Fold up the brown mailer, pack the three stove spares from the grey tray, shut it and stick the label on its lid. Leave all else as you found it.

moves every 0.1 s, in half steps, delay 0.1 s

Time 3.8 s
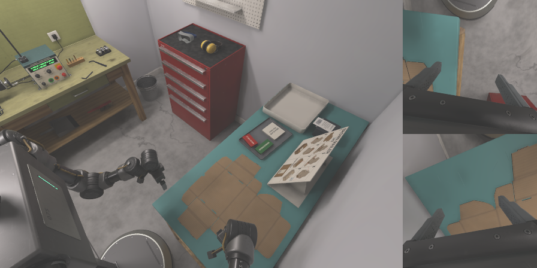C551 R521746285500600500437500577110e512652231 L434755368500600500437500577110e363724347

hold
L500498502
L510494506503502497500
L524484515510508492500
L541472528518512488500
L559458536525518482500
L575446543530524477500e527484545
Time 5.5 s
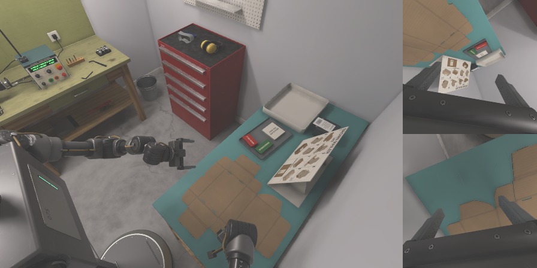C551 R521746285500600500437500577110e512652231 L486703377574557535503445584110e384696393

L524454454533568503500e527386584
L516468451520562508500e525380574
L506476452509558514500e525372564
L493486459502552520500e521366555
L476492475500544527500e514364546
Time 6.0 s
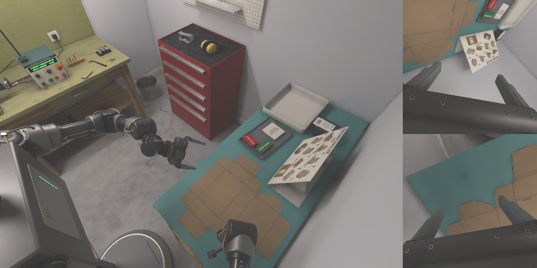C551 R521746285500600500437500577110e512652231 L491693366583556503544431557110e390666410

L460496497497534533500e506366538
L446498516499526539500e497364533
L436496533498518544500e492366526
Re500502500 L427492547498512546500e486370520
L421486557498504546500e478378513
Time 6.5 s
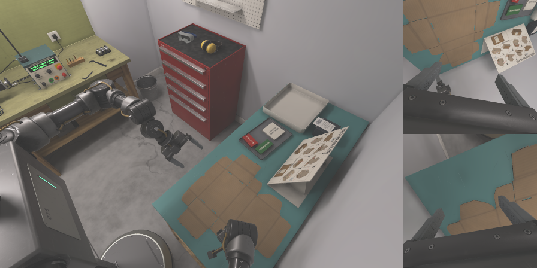C551 R521746285500600500437500577110e512652231 L480692368561578485574449544110e389634418

L420476563498496544500e473386508
L418470564495490542500e470394503
L419464561494486538500e469404499
L422460556496484536500e469414497
L429460549495484532500e470426494
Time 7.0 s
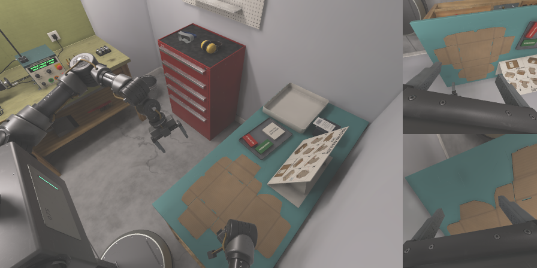C551 R521746285500600500437500577110e512652231 L462687382535592485584476549110e383614419

L435460541496484528500e472434492
L444464533495484524500e474444492
L455468527496486517500e478456493
L466474520497488513500e482468494
L476482514498492509500e488476494
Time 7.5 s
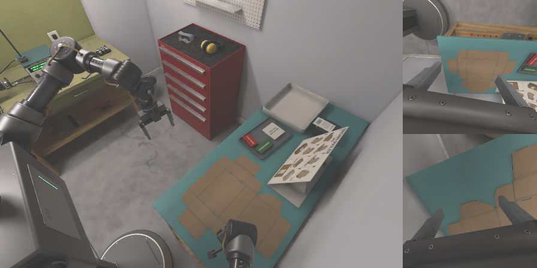C551 R521746285500600500437500577110e512652231 L446677392516597484579497561110e375597417

L485490507499496506500e495488497
Le500494498
hold
hold
hold
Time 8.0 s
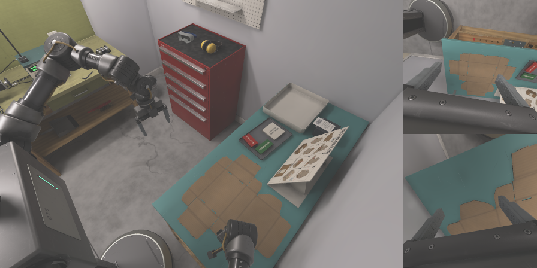C551 R521746285500600500437500577110e512652231 L444675393513598484577500563110e374595417

hold
B500500502
B499500508
B498500516
B497500523
R497498503 L494500501 B496500530
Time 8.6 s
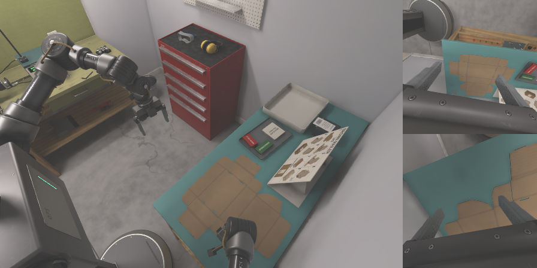C551 R521746289500600500434500575110e513652236 L440675395514598485575500566110e368595417

B495500538
B494500545
L498498502 B493500552
R498498502 B493500557
B492500563
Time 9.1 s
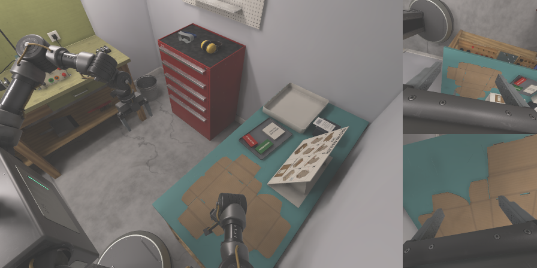C551 R515746309500600500424500566110e515652254 L420675403516598487566500575110e348595414

L496500501 B491499567
B491499572
B491499576
B490499578
B489499580
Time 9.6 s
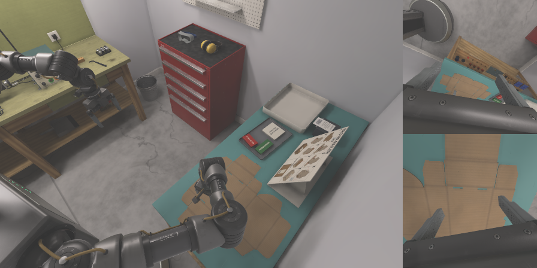C551 R496746348500600500409500541110e511652299 L378675410519598492541500591110e301595398

R500500500 L500500498500498500500 B489499583
B489499584
B489499584
B489499583
B490499583
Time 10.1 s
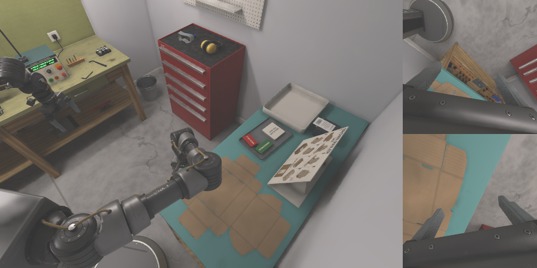C551 R463746381500600500401500511110e492652339 L332675403521598498510500599110e262596367

B490499580
B490499578
B490499572
B491499570
B492499566
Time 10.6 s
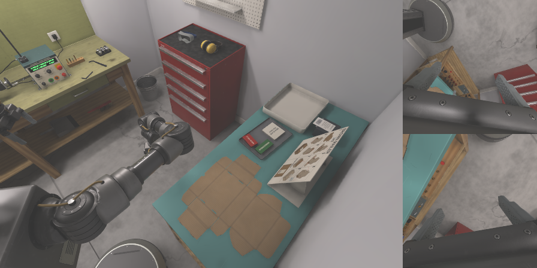C551 R425746401500600500402500482110e465652369 L293675384520598504481500598110e237596331

R502500498 B493499560
R502500500 B493499554
B493499548
L504498499 B494500541
L504498499 B496500534
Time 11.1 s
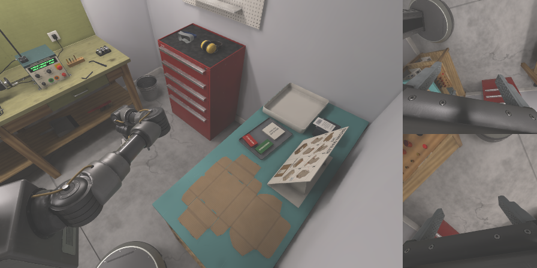C551 R395746408500600500408500461110e443652385 L269675364519598508461500592110e227596302

R502500500 L504500501500502500500 B497500528
R502502502 B498500521
B499500513
R504500499 L502500502
R504500499 L502498502 B502500500
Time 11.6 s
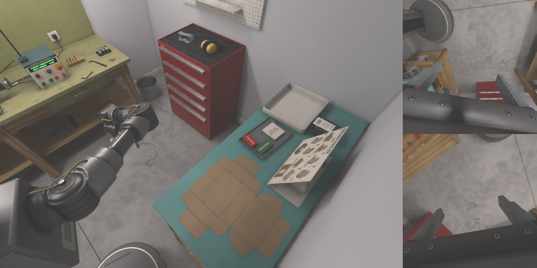C551 R384746409500600500411500454110e435652389 L262675356519598510454500589110e224596293

B507500495
B513500491
B519499488
B525499485
B530499483
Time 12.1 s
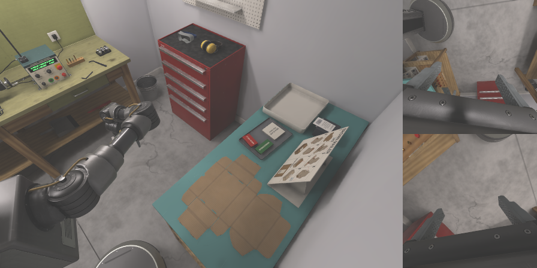C551 R386746413500600500410500456110e436652391 L262675362519598510456499590110e223596301

B535499481
L500500502 B540499476
B543499473
R502500502 B548499470
B553498467
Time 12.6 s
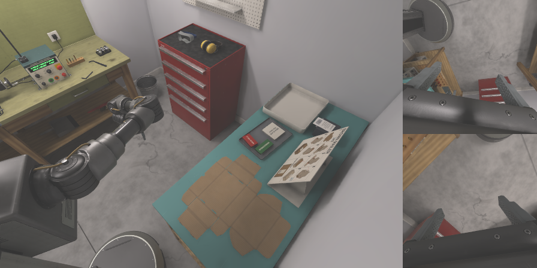C551 R392746430500600500406500465110e441652405 L264675392519598508465500594110e219596338

B557498463
L503502503 B559498462
B562498462
B565497459
B566497457
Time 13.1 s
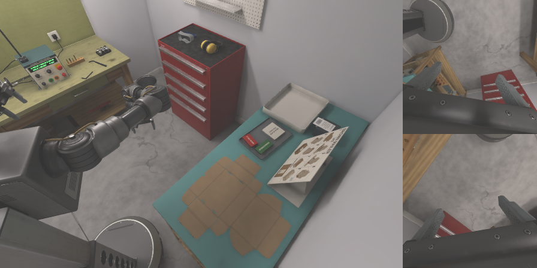C551 R403746450500600500403500477110e447652418 L271675429520598505478500597110e219596377

B568497457
B569497457
B571497455
B570497456
B571497455
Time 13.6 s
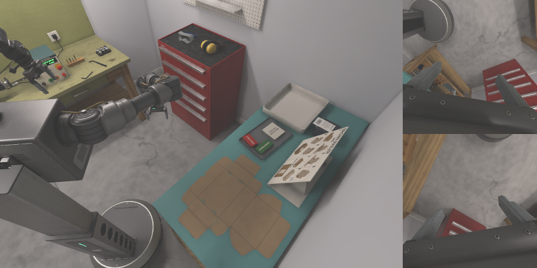C551 R420746475500600500400500494110e459652435 L287675476521598501494500600110e227596433

B570497455
B568497457
R502500498 B567497457
B566497458
B563497460
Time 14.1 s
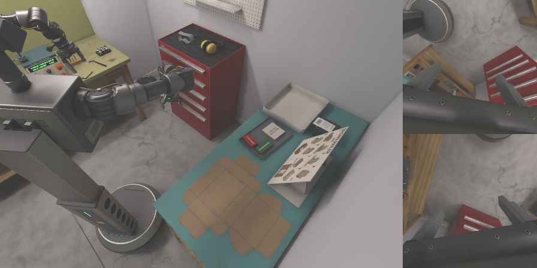C551 R445746498500600500401500513110e477652453 L314675524521598497513500599110e249596498

B561497462
B557498465
B555498468
B550498469
B546498471
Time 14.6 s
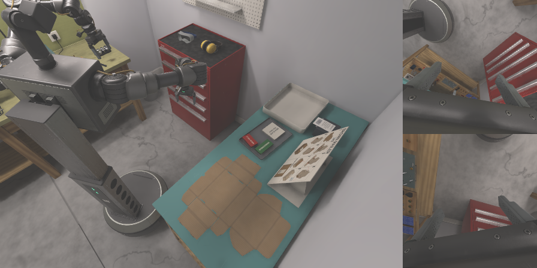C551 R464746512500600500403500526110e488652462 L338675554520598495526500597110e268596532

R500498498 B541499476
B536499480
B532499482
R496498499 L495498497 B527499485
B522499489
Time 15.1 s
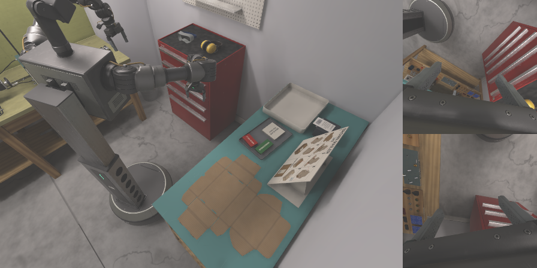C551 R480746519500600500406500535110e499652468 L359675574519598493535500594110e287596560

B516500492
B511500495
hold
B502500496
L497498497 B501500491
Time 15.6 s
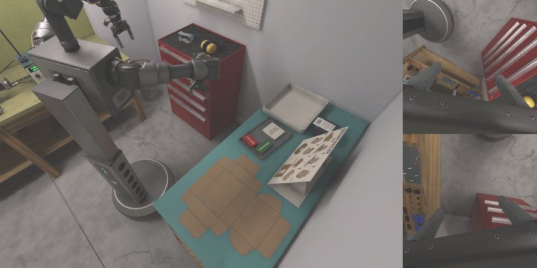C551 R485746524500600500407500538110e503652471 L365675582519598492538500593110e293596569

B503500485
B505500480
B506499476
R504502501 L505502503 B507499471
R502500498 L502500500 B509499466
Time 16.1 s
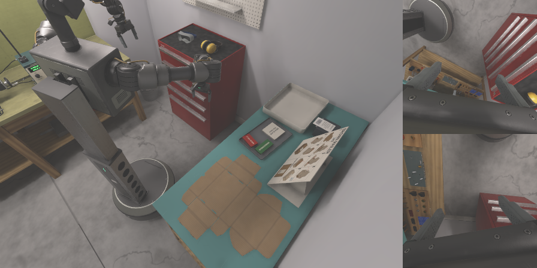C551 R490746517500600500410500543110e505652464 L374675582519598491543500590110e301596574

B511499462
B512499458
B513499453
B514499447
L502500500 B516499443
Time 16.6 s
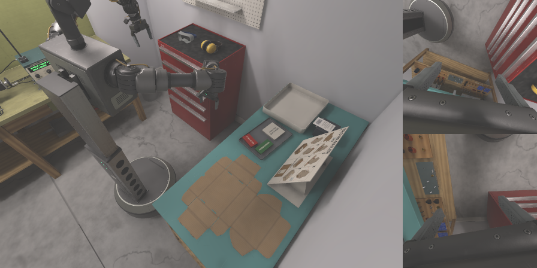C551 R505746497500600500419500558110e510652440 L402675582517598488558500581110e332596588

R502500498 B517499439
B517499435
B518498432
L500498498 B520498427
B520498426
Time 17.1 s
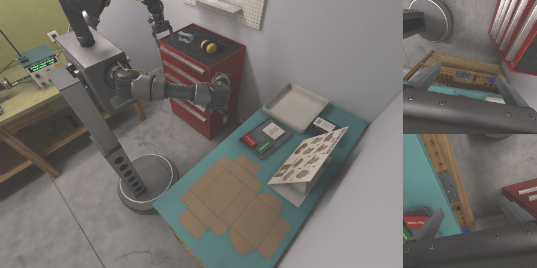C551 R517746470500600500434500575110e510652415 L436675575514598484575500566110e365596595

B520498425
R500500498 L500500498 B521498420
B522498420
B522498418
B522498416
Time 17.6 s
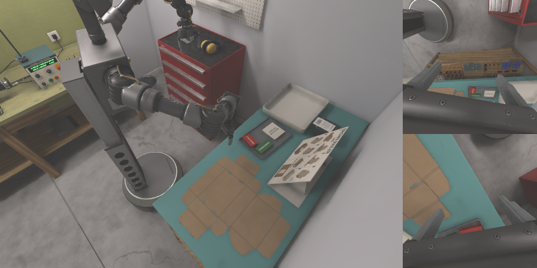C551 R525746425500600500461500592110e498652372 L481675551508598481592500539110e427596592

B522497415
B523497415
B523497418
B523497418
B522497420
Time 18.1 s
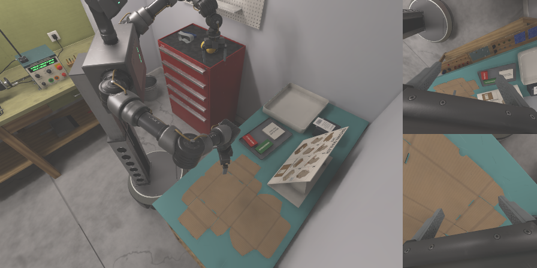C551 R517746380500600500494500600110e475652339 L517675513501598479600500506110e479596570

B521497420
B521498424
B521498424
B520498426
B519498429
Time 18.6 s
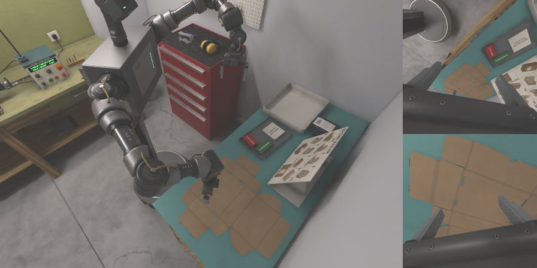C551 R498746346500600500522500598110e450652320 L536675474496598480598500478110e511596543

B518498434
B517498437
B516498439
R498498502 B516498442
B515498448
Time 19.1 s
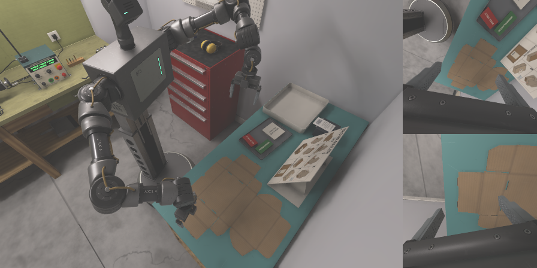C551 R471746317500600500549500587110e414652305 L543675429490598482587500451110e541596499

L500500502 B513498452
B512498456
R500498502 B511498460
R500498502 B509498465
B507498471
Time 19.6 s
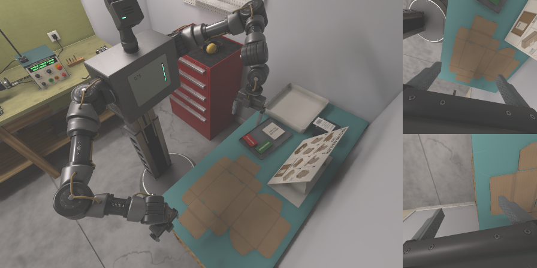C551 R452746305500600500562500578110e397652303 L542675403487598484578500438110e550596476

B506498474
B505498479
B504498484
R502498502 L501500504 B502499489
hold
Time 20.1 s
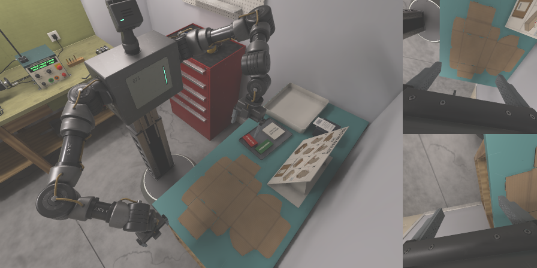C551 R441746300500600500569500572110e386652302 L539675390486598485572500431110e554596462

hold
hold
hold
hold
hold
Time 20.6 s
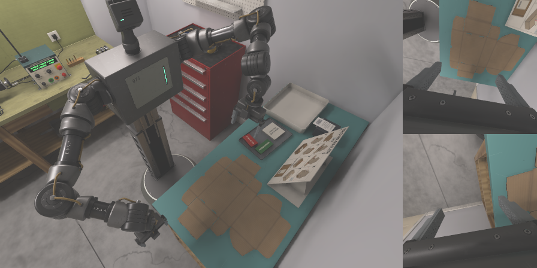C551 R441746300500600500569500572110e386652302 L539675390486598485572500431110e554596461

hold
hold
hold
R503456505502480498460 B500500500
R505414511502462498460e492434490
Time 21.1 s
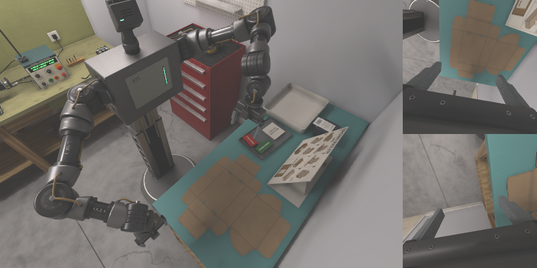C551 R440746300500600500570500572110e385652302 L539675389486598485572500430110e554596461

R507386515501450496460e493396487
R506386517502448498460e498386492 Le500502500
R506386517503448497460e498386498
R508386517503450497460e495402503
R505388515503450497463e490404508
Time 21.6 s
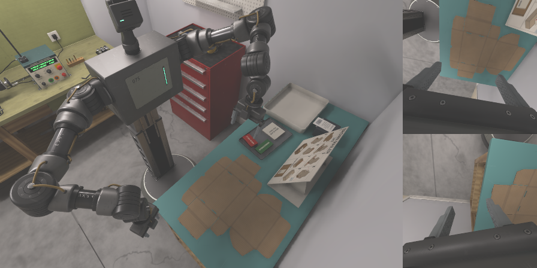C551 R442722303503600502537497593057e384631301 L539675389486598485572500430110e554596461

R505388515503448495500e489412513
R508388519501448496500e492406518
R512390528501450496500e496416519
R518398543501450496500e505424521
R527406557501448496500e512424524
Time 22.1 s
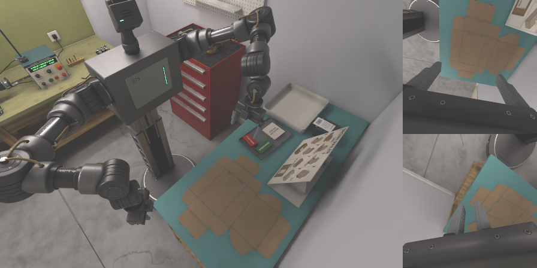C551 R444692308506600505491496600020e382605305 L539675389486598485572500430110e554596461

R533426573501448494500e522432526
R540444587501448494500e534446523
R542466597501450494500e543464519
R545476601501450494500
R546484602500450492500
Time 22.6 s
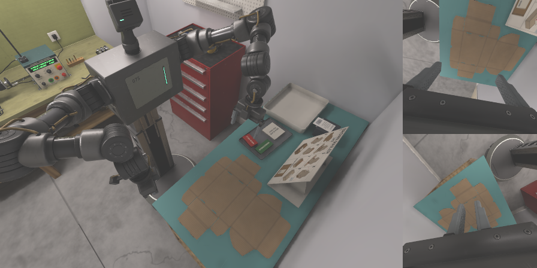C551 R452678326508599507453497588020e387594310 L539675389486598485572500430110e554596461

R544486597500452492500
R529492563501468496500
R512496528
hold
hold
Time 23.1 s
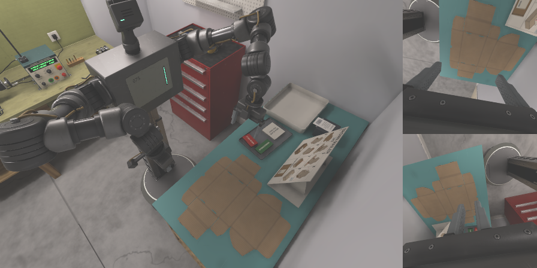C551 R460675344509599510428500569020e399590313 L539675389486598485572500430110e554596461

hold
hold
R500500502
R500504502 L500506502
R500514500e500510502 L500514500e500512500
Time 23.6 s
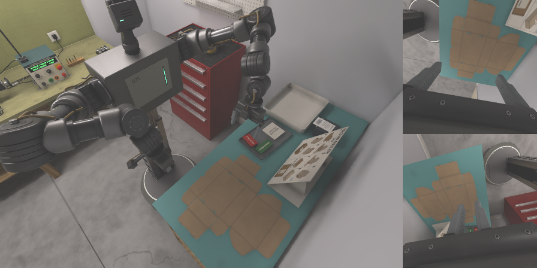C551 R460675344509599510428500569020e398591313 L539675389486598485572500430110e554596461

R500524498e498520502 L500524500e500524500
R500534498e498534502 L500534500e498536500
R500544500e500544500 L500542500e500544500
R500554500e502550498 L500552500e502550500
R500554502e503550497 L500554500e502550500
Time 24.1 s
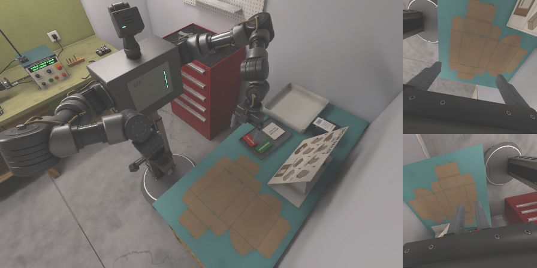C551 R460683344509599510428500569020e399599313 L539683389486598485572500430110e554605461

R500552500e502550498 L500554500e502550500
R498548500e500548500 L500548500e500548500
R498546500e498546500 L500546500e500546500
R498546500e500546500 L498544500e500546500
R500542500e500544500 L498542500e500544500
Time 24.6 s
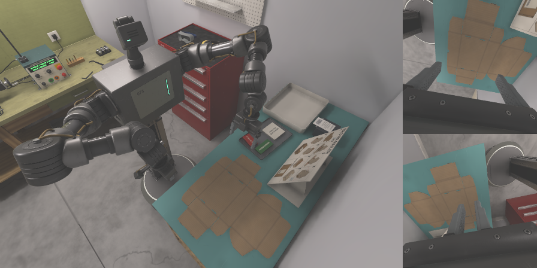C551 R460695344509599510428500569020e399609313 L539695389486598485572500430110e555615461

R500544500e500544500 L500544500e500544500
R500544500e500544500 L500544500e500544500
R500542500e500544500 L500542500e500544500
R500544500e500544500 L500544500e500544500
R500544500e500544500 L500544502e500544500
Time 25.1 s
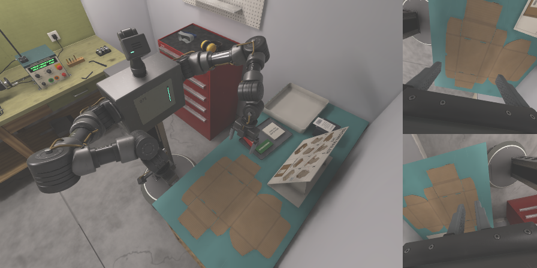C551 R460705344509599510428500569020e399620312 L539706389486598485572500430110e555626461

R500542500e500544500 L500542502e500542500
R500542502e500544500 L500542500e500542500
R500544502e500544500 L500544500e500544500
R498546500e500544500 L498546500e500546500
R500544500e500544500 L500544500e500546500
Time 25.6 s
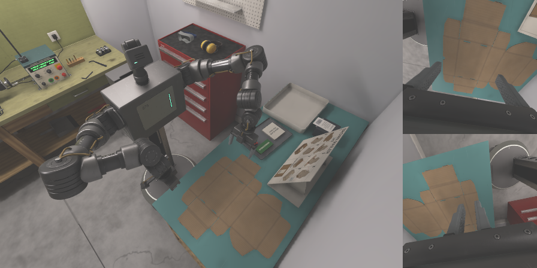C551 R460716344509599510428500569020e399631312 L539716389486598485572500430110e555636461

R500542500e498544500 L500542500e500544500
R500544500e500546500 L500544500e500544500
R500544500e498544500 L500544500e500544500
R500546500e500544500 L500546500e500544500
R500544500e500544500 L500544500e500544500
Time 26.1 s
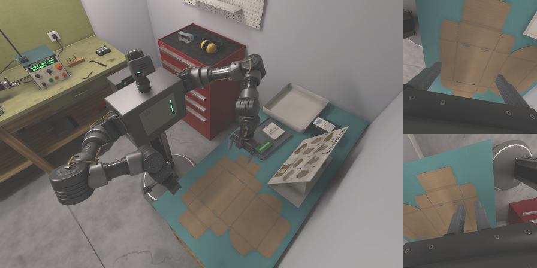C551 R460728344509599510428500569020e399644313 L539728389486598485572500430110e555650461

R500538500e498540502 L498538500e498540500
R500526500e495532503 L500526500e497534503
R498516500e497520503 L500514500
Re498508500
L498502500
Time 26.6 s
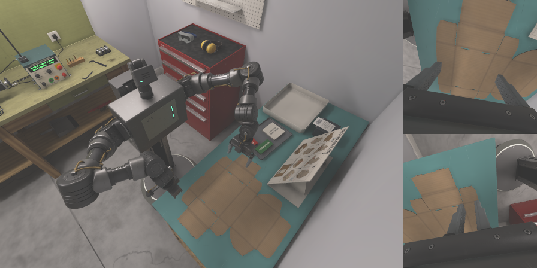C551 R460735344509599510428500569020e398650313 L539735389486598485572500430110e554656461

hold
hold
hold
R519514522496500499530 L493522469497500503490
R539528545494500499500 L484542436493500506500
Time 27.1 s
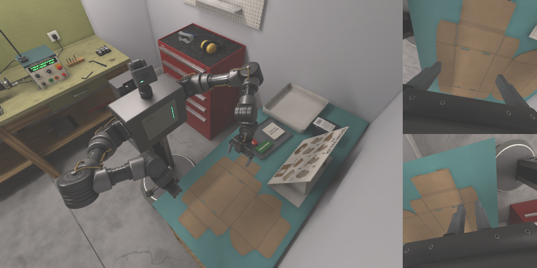C551 R460736344509599510428500569020e398650313 L539736389486598485572500430110e554656461

R552538558492500502500 L479556415494500508500
R555540555494500501500 L480556412492500508500
R552538556494500501500 L478556413492500508500
R548538559494500501500 L477554415489498507500
R550536558494500501500e591512547 L477554415491498506500
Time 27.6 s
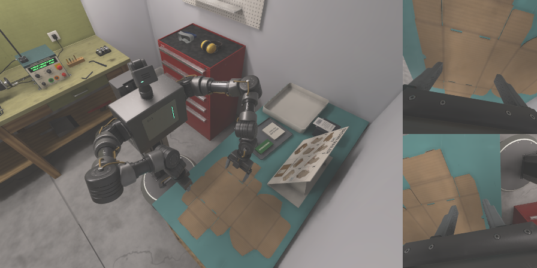C551 R472745357508600504428503569050e423654321 L534749368479596479572501430100e551670443

R552538556494500499500e587512550 L479554415491498506500e471548437
R552538556492500500500 L479556415492500508500e467550436
R547540555 L480558418490500508500e469554443
R544548550494500501500 L483570434490500508500
R536560541494500501500 L490578457491498506500
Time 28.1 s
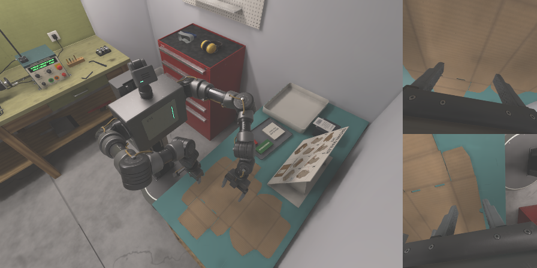C551 R485754371507600499428506569050e444658334 L528763348473592473572501431100e543683428

R522572526492500500500 L495564479
R511576512492500500500 L498542492
R500552502 L500524498498500500500
L500520500
L500522500
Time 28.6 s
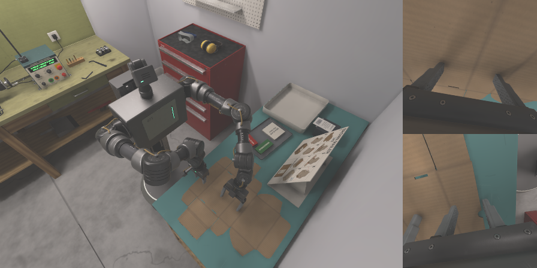C551 R489769376506600493428509569050e453668339 L527773344471590469573500431099e542691426

hold
hold
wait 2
R503502495
R505502495
R505502495
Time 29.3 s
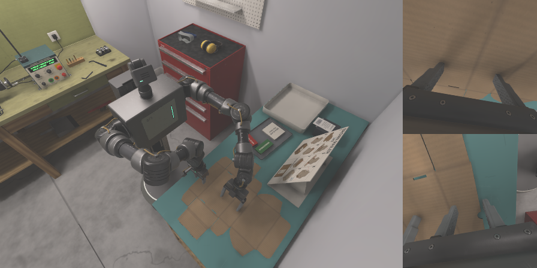C551 R488769376507600493428510569050e453668338 L527773344470590469573500431099e542691426

hold
hold
R503518497
R503532495
R505534495
R506524492
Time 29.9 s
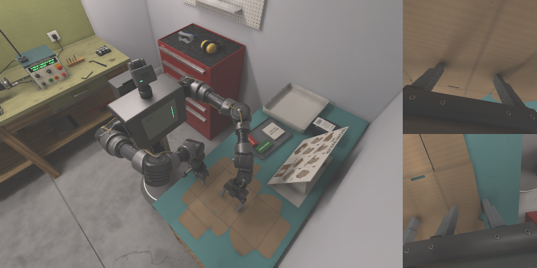C551 R489772376507600493428510569050e454671338 L527773344470590469573500431099e542691426

R510514490
R513506487
R513504487
R510502490
R508498490
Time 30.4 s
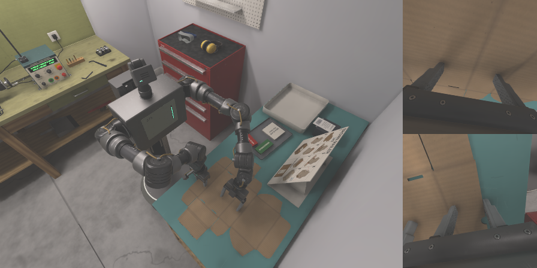C551 R490774375506600494428508569053e454673338 L527773344471590469573500431099e542691425

R508492490
R508486490e497480503
R510484490 L498522502
R510482490
R510482490
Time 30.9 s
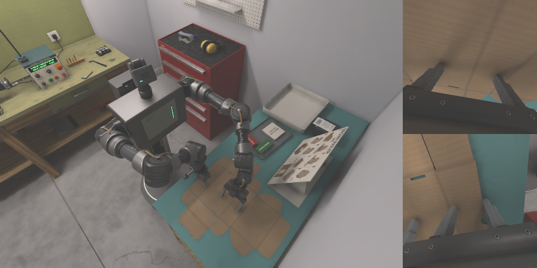C551 R490772374506600494428508569053e453671338 L528773344471590469573500431100e542691425

R512480489
R513480487
R515480486
R515480484
R517480484
